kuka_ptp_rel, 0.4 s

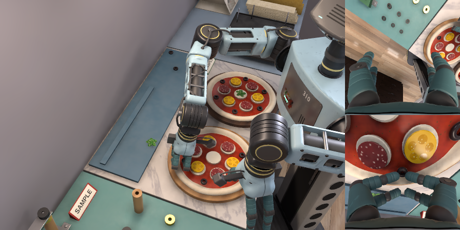R joints 99 9 -100 84 89 -82 -2, 498 20 29, 17 -4 -99, 24 97 0, 9, tips 19 -12 109, 19 12 109, -19 11 108, -19 -11 108. L joints -10 135 28 96 -45 95 -66, 417 318 266, 0 0 -100, 0 -100 0, 112, tips 19 66 131, 19 -66 131, -19 -66 131, -19 66 131. Torso joints 618. Base. Camera 676 659 964, -16 -66 -73, -98 22 2

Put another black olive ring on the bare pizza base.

R: PTP_REL {A1 -0.16, A2 0.16, A3 -0.05, A4 0.04, A5 -0.16, A6 0.10, A7 -0.09}
R: GRIP(6.2)
